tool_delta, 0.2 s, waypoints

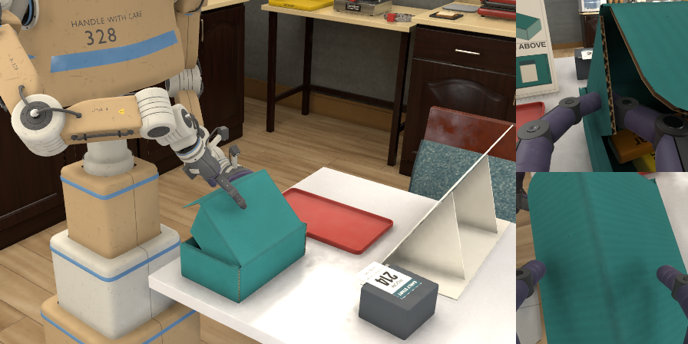R -60 631 1262, 43 81 40, 61 6 -79, 96, tips 0 -57 147, 0 56 147. L 29 693 1366, 62 3 -78, -79 0 -62, 0, tips 0 7 145, 0 -6 145. Base. Camera 816, 1 42 91, 100 -2 0

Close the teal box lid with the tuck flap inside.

R493499515500500501481t500510500i500483500 L499501501499500500500t500501500i500500501 B500500500
